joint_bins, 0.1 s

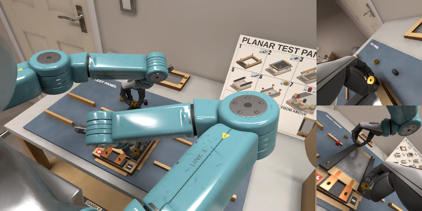R joints 107 22 -105 136 55 -97 123, 387 -66 74, 0 0 -100, 99 -13 0, 20, tips 14 29 124, 24 65 125, 6 63 125. L joints 97 -10 -96 45 69 -113 138, 573 56 67, 0 0 -100, -4 -100 0, 22, tips 15 -28 125, 24 -65 125, 7 -65 125. Torso joints 266. Base. Camera 64 -313 614, 66 35 -67, 47 -88 0

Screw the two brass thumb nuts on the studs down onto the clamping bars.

129 145 126 132 120 157 87 61 128 126 128 128 129 128 128 129 128 130 134 125 143 127 133 122 14 128 128 128 128 128 128 128 128 128 128 128 128 128
